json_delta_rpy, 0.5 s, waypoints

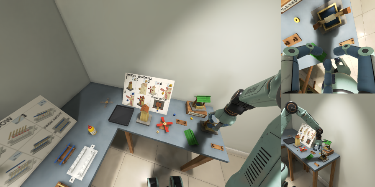R 327 -283 136, 1 0 -100, -96 -27 -1, 28, tips 0 -22 133, 19 11 132, -19 11 132. Base. Camera 57 206 702, 72 -3 -69, -5 -100 0

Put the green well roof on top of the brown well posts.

{"arm": {"position": {"x": -30.1, "y": 55.2, "z": -8.1}, "rotation": {"roll": 0.0, "pitch": 0.0, "yaw": 36.8}, "thumb": {"thumb_x": 0.0, "thumb_y": -0.4, "thumb_z": -0.1}, "index": {"index_x": 0.4, "index_y": 0.0, "index_z": -0.1}, "middle": {"middle_x": 0.5, "middle_y": 0.6, "middle_z": -0.5}}, "base": {"forward": 0.0, "left": -0.1, "turn_left": 0.0}}
